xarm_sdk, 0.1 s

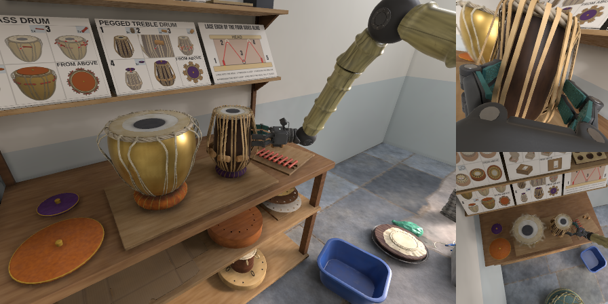R 929 -294 192, 74 68 -1, 68 -74 -1, 105. Base. Camera 347 424 581, 63 -62 -46, -70 -72 1
arm.set_servo_cartesian([928.7, -294.4, 192.5, -128.0, -89.1, -9.4])
arm.set_gripper_position(795)
base.move(0.0, 0.0, 0.0)

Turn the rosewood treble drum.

arm.set_servo_cartesian([933.1, -296.4, 192.8, -153.8, -89.6, 18.6])
arm.set_gripper_position(642)
